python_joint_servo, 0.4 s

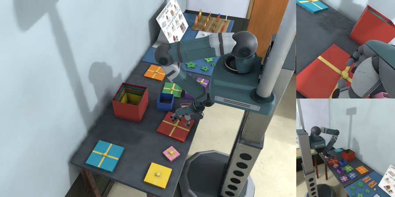R joints -15 96 131 -89 19, 286 87 54, 6 22 -97, 100 -1 6, 22, tips 16 21 106, 17 72 108, 6 44 74. Torso joints 905. Base. Camera 55 996 1213, 30 -64 -71, -92 -38 -4
arm.servo_j([-0.260, 1.669, 2.282, -1.548, 0.338])
arm.gripper.move(0.022)
arm.move_thumb(0.016, 0.021, 0.106)
arm.move_index(0.017, 0.072, 0.108)
arm.move_middle(0.006, 0.044, 0.074)
torso.move(0.905)
base.move(0.000, 0.000, 0.000)

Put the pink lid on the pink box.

arm.servo_j([-0.516, 1.597, 2.248, -1.425, 0.263])
arm.move_thumb(0.017, 0.021, 0.107)
